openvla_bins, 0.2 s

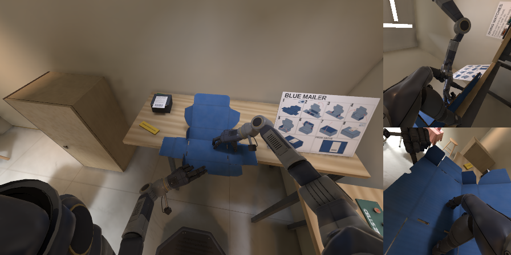R 176 111 769, -2 65 76, -97 -20 15, 96, tips 14 -10 124, 23 100 126, 6 101 124, -9 41 64, -21 40 58. L 28 209 677, 77 -24 60, -47 43 77, 90, tips 15 6 124, 24 -99 126, 7 -99 126, -10 -40 66, -22 -39 60. Base. Camera 665, 0 -66 -75

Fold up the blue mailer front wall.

128 128 128 128 128 128 246 128 127 128 128 128 128 128 128 128 128 128 128 128 128 128 130 117 123 122 124 128 239 128 128 128 128 128 128 128 128 128 128 128 128 128 128 128 128 128 128
